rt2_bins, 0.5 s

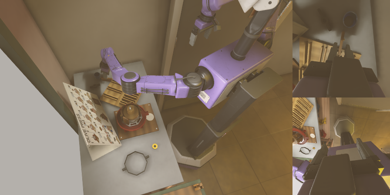R 260 40 432, 0 0 -100, 0 -100 0, 94. L 594 489 74, 12 17 -98, 67 -74 -5, 26. Base. Camera -212 706 1085, 42 -30 -86, -55 -83 2

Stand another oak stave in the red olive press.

0 128 128 128 128 128 128 0 127 128 123 128 128 128 183 128 128 128
